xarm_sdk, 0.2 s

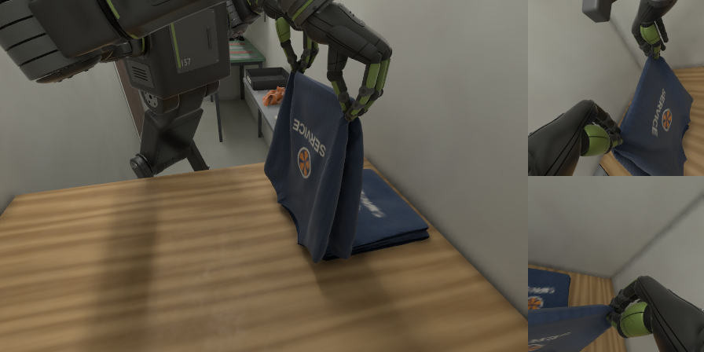R 611 -151 393, 10 3 -99, 95 31 10, 0, tips 19 42 123, 23 57 127, 8 49 127, -12 47 121, -28 50 109. L 429 -9 392, 11 3 -99, -97 -23 -11, 0, tips 14 -47 124, 16 -62 127, 4 -59 126, -12 -48 120, -28 -53 109. Base. Camera 718 -525 547, -46 64 -62, 81 59 2
right.set_servo_cartesian([610.9, -151.5, 393.4, 174.0, 0.1, 108.0])
right.set_gripper_position(0)
right.move_thumb(19.4, 42.3, 123.3)
right.move_index(22.8, 56.5, 126.8)
right.move_middle(7.8, 49.2, 126.6)
right.move_ring(-12.4, 47.1, 121.1)
right.move_little(-28.0, 49.5, 109.3)
left.set_servo_cartesian([429.3, -9.2, 392.1, -173.7, 0.3, -76.5])
left.set_gripper_position(0)
left.move_thumb(14.1, -46.9, 124.1)
left.move_index(15.9, -61.5, 126.7)
left.move_middle(3.8, -58.8, 126.2)
left.move_ring(-12.3, -47.8, 119.6)
left.move_little(-27.6, -52.7, 109.0)
base.move(0.0, 0.0, 0.0)

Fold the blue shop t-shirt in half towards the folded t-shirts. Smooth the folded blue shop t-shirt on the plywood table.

right.set_servo_cartesian([631.7, -122.7, 393.3, 174.2, 0.0, 110.6])
right.move_thumb(19.3, 72.6, 107.1)
right.move_index(19.2, 33.7, 116.6)
right.move_middle(5.0, 37.1, 120.3)
right.move_ring(-12.4, 47.8, 121.1)
right.move_little(-27.9, 49.5, 109.3)
left.set_servo_cartesian([443.9, 11.5, 391.6, -173.5, 0.4, -74.0])
left.move_thumb(19.5, -79.8, 105.8)
left.move_index(19.2, -36.9, 117.3)
left.move_middle(4.6, -47.0, 120.7)
left.move_ring(-12.3, -47.7, 119.5)
base.move(-13.2, -1.3, -2.1)
